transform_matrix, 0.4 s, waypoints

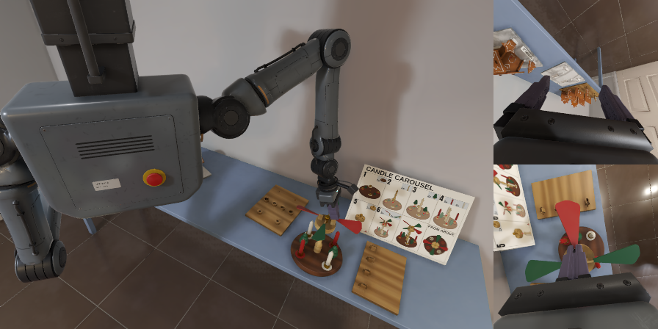R -21 -633 1028, -26 -27 -93, -69 72 -1, 3. L 420 225 1064, 56 0 -83, 0 100 0, 94. Base. Camera -584 -103 1755, 77 -25 -59, -29 -96 4
right matrix: -0.672 -0.692 -0.264 -0.021 -0.637 0.721 -0.272 -0.633 0.379 -0.015 -0.925 1.028; gripper: 0.003
left matrix: -0.826 -0.002 0.564 0.420 0.001 1.000 0.005 0.225 -0.564 0.005 -0.826 1.064; gripper: 0.094
base: 0.000 0.000 0.000

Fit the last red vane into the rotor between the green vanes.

right matrix: -0.672 -0.693 -0.262 -0.021 -0.637 0.721 -0.272 -0.633 0.378 -0.016 -0.926 1.017; gripper: 0.000
left matrix: -0.829 -0.005 0.559 0.421 -0.001 1.000 0.007 0.225 -0.559 0.005 -0.829 1.064
base: -0.001 0.000 0.001
